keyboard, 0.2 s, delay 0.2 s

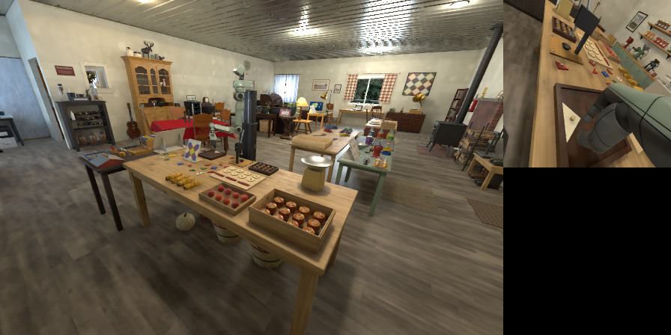R -439 671 2271, -1 100 0, 26 0 -96, 9, tips 19 36 149, 21 77 150, 8 51 87, -13 48 79. Base. Camera 756, 1 38 92, 100 -3 0

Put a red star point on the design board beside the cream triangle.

> a24 r1 w19 e8 middle -1 0 1
